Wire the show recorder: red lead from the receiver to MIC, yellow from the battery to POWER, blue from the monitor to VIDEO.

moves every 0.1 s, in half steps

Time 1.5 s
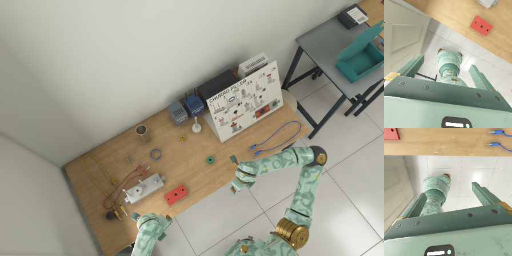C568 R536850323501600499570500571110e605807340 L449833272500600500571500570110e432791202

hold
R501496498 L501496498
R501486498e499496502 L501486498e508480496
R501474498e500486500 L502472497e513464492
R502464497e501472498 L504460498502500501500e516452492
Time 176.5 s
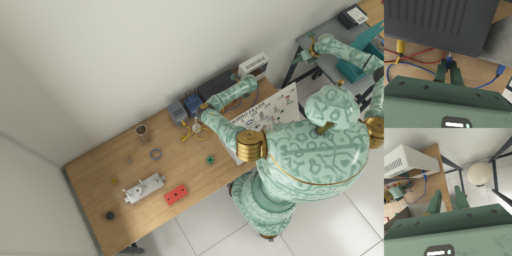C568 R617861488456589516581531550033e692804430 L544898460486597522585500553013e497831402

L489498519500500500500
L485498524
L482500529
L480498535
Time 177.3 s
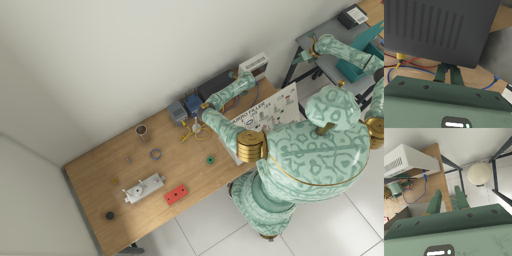C568 R617861488456588516581531550033e692804430 L542898463487597520585501552013e498831403

hold
L491498513
L498498503
L501498498
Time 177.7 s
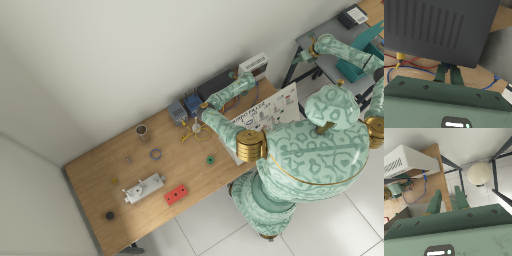C568 R617861489456589516581531550033e692804430 L542898463487597521585501553013e498831403

hold
hold
hold
hold
L501498498500500500520
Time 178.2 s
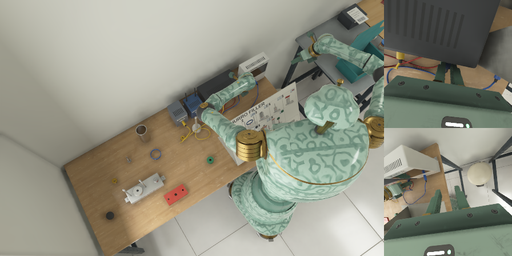C568 R617861489456589516581531550033e692804430 L542898463486597521585500553013e497831402

hold
hold
hold
L498494499
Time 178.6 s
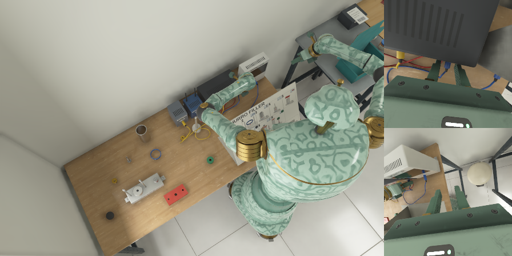C568 R617861489456589516581531550033e692804430 L543898463487597521585500552033e497831402

L502472497503506500500
L506442492505514496505
L512414484506528492500
L516400477508540489500
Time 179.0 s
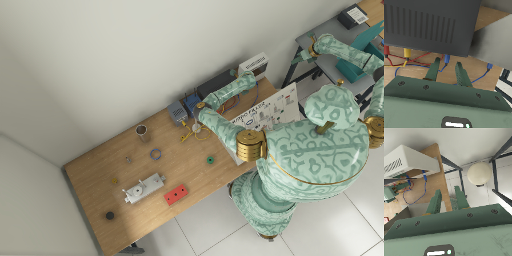C568 R617861489456589516581531550033e692804430 L544888461492596525590496543038e492827401

L521398474509548487500
L524406470509550484500
L525410469507552483500
L525414466506552482500
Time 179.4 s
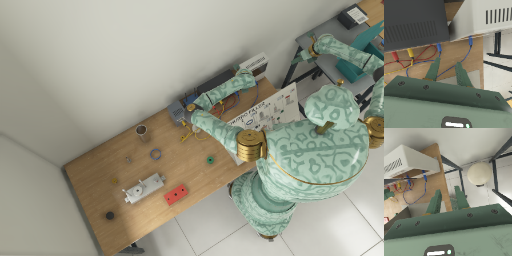C568 R617861489456589516581531550033e692804430 L549868455512594532598485509038e483819396

L526418464503552482500
L524424463501550481500
L525428461500550480500
L526430460500552480500
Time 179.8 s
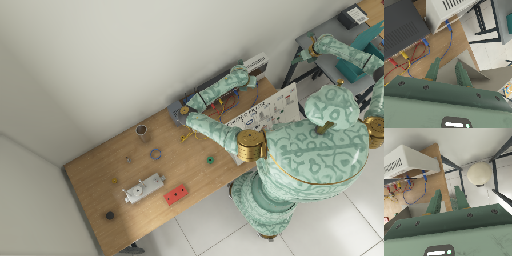C568 R617861489456589516581531550033e692804430 L553851448534590525592473473038e477813391

L527432455497552480500
L527436453494550481500
L528440451491552481500
L530448448491552481500
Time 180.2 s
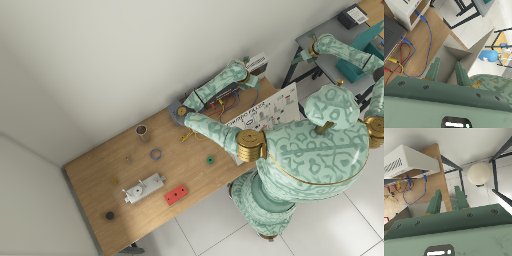C568 R617861488456589516581531550033e692804430 L559838438552585507572461443038e475810390

L530464445490548483500
L528480444491542486500
L523500455491528491500
L517516470495514496500
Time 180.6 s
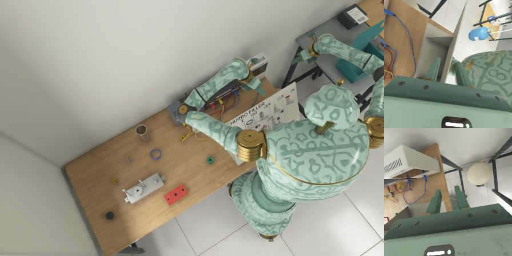C568 R617861489456589516581531550033e692804430 L565834428559580486549451428038e477810392

L509514484498506499500
hold
hold
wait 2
L505506494
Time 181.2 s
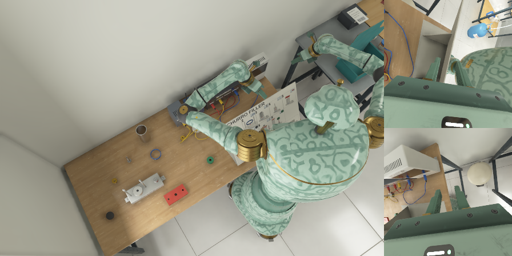C568 R617861489456589516581531550033e692804430 L566836426559579484547450427038e477811392

L508514486
L511524481
L512532479
L514538478
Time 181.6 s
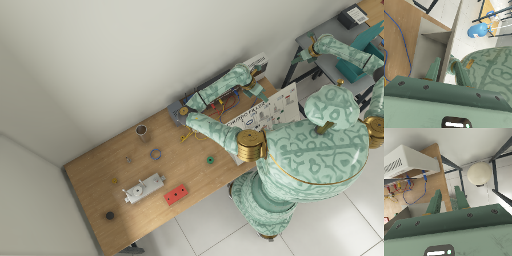C568 R617861488456589516581531550033e692804430 L568840422559579484547450427038e477814391

L514540478
L511536481
L509528484
L504516491
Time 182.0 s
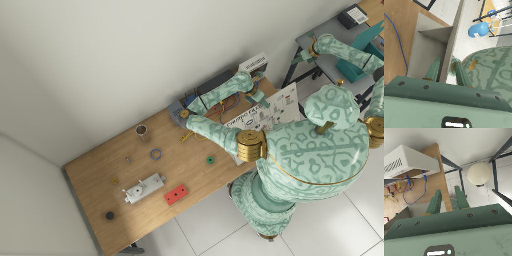C568 R617861489456589516581531550033e692804430 L570848419559579484547450427038e477818389

L502508494
hold
hold
hold
L500500500500500500463
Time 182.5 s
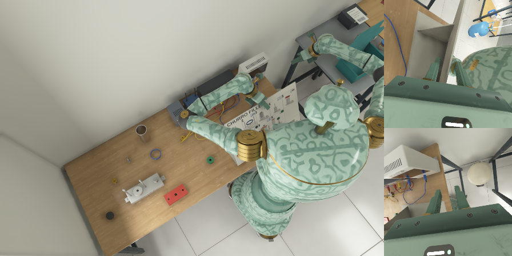C568 R617861489456589516581531550033e692804430 L571849418559579484547450427038e477819389

hold
hold
hold
hold
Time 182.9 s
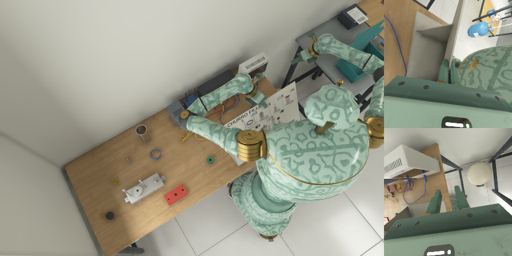C568 R617861488456589516581531550033e692804430 L571849418560579484546450427003e477819389

hold
L495498506
L489498515
L482498529499500502500
L475500539
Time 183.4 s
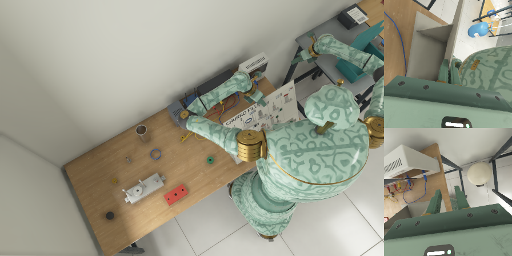C568 R617861488456589516581531550033e692804430 L569849421559579484546450427003e477819389

L469500549
L464498558
L462498559
L462500559
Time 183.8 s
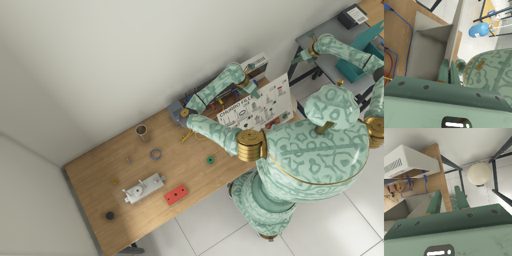C568 R617861489456589516581531550033e692804430 L561849433559579483546450427003e478817391

L466500554
L472498546500500503500
L479498532
L486500519
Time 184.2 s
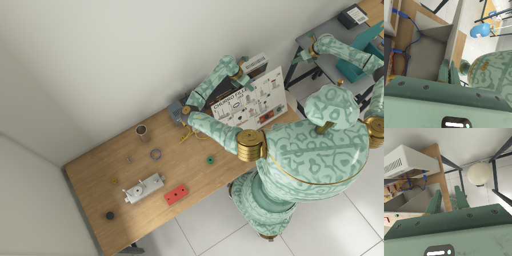C568 R617861489456589516581531550033e692804430 L555849442559579483546450427003e480816394

L493500510
L498498503499500502525
hold
hold
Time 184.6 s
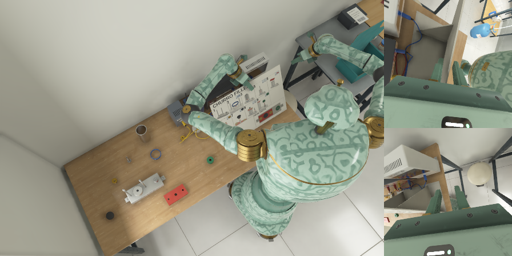C568 R617861489456589516581531550033e692804430 L554849444559579483546450427028e480816394

hold
hold
L498490503
L493478510
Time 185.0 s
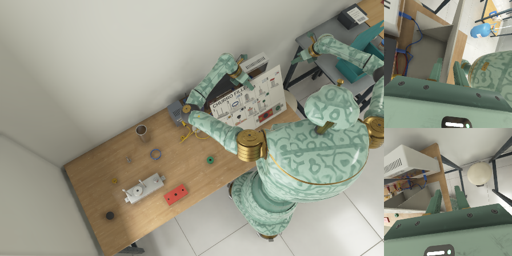C568 R617861489456589516581531550033e692804430 L554848444559579483546450427028e480815395

L487462518
L485452521
L488454521
L491464516
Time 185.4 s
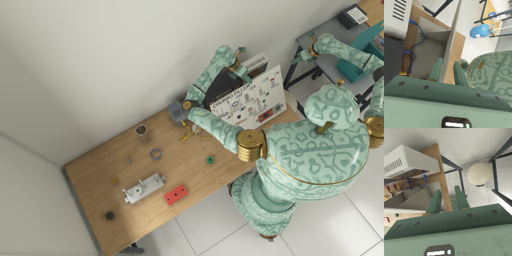C568 R617861489456589516581531550033e692804430 L551839448559579483546450427028e481811397

L494480508
hold
L500498500
hold
L500494500501498498532
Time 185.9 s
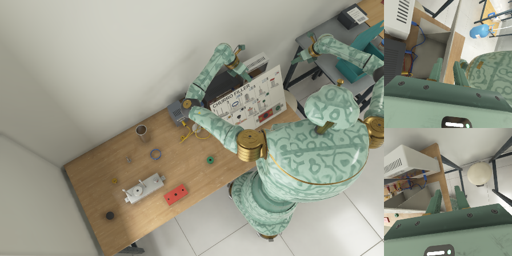C568 R617861489456589516581531550033e692804430 L551837449559579483546450427030e481809398

L490476500502496501500
L478452496504492505500
L463432476507482510500
L453424449509470514500
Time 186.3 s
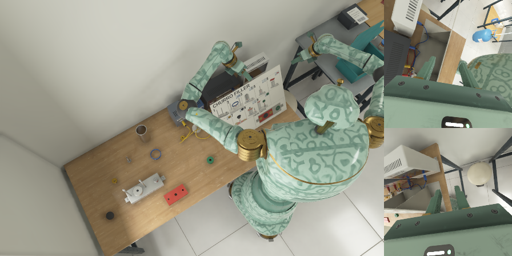C568 R617861489456589516581531550033e692804430 L545827447556582491555455430060e477804395

L448428425510464517500
L445436412508462520500
L448444408506460522500
L449450407504460522500
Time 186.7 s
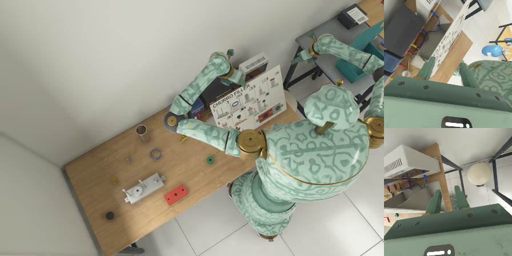C568 R617861489456589516581531550033e692804430 L534814429543590512579469447060e466793376

L453458407502462521500
L459466416500468517500
L469476436499476514500
L480484459497484510500
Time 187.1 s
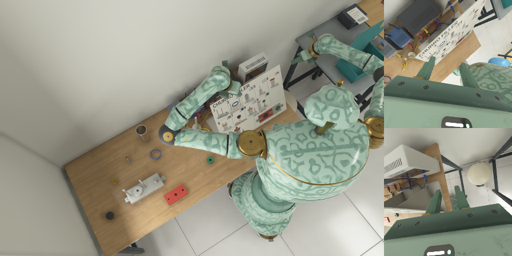C568 R617861488456589516581531550033e692804430 L527807413528594521592480465060e462788360

L492492480
L497498493
hold
hold
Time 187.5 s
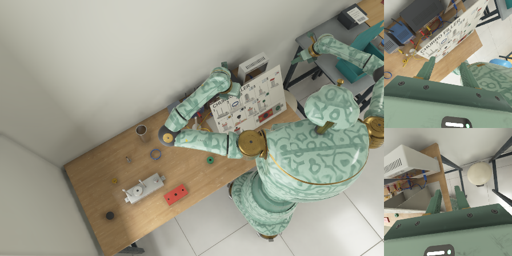C568 R617861489456589516581531550033e692804430 L526807412527594520592481467060e461787358

hold
hold
hold
hold
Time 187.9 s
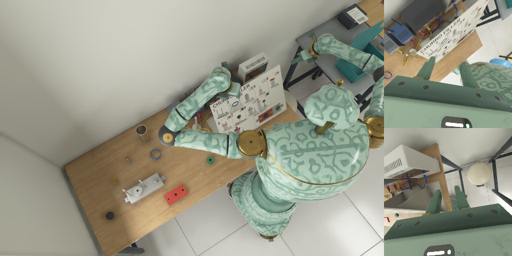C568 R617861489456589516581531550033e692804430 L526807412527594520592481467060e461787359

hold
hold
hold
hold
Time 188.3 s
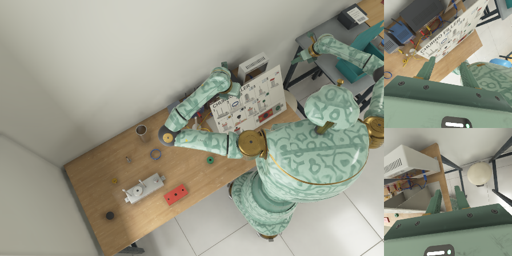C568 R617861488456589516581531550033e692804430 L526807412527594520592481467060e461787359

done
